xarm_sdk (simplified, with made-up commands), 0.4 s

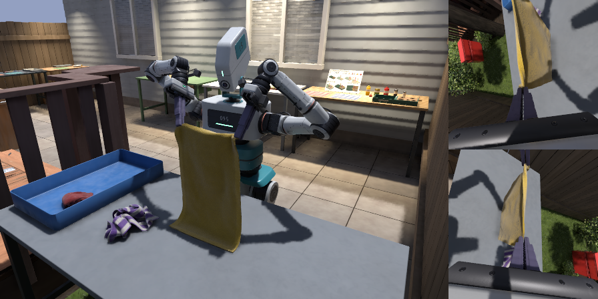R 480 15 408, 48 37 -79, 87 -10 48, 3. L 479 282 408, 60 -9 -79, -80 -3 -60, 4. Base. Camera 1315 779 739, -77 -52 -37, -55 83 -1
right.set_servo_cartesian([480.0, 14.8, 407.7, 148.8, -21.8, 95.9])
right.set_gripper_position(17)
left.set_servo_cartesian([479.0, 281.8, 407.6, -142.9, -5.2, -91.5])
left.set_gripper_position(24)
base.move(0.0, 0.0, 0.0)

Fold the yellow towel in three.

right.set_servo_cartesian([404.9, 16.1, 340.6, 162.0, -15.0, 92.5])
right.set_gripper_position(0)
left.set_servo_cartesian([404.4, 280.9, 341.0, -159.9, -1.6, -90.4])
left.set_gripper_position(0)
base.move(0.0, -0.1, 0.0)
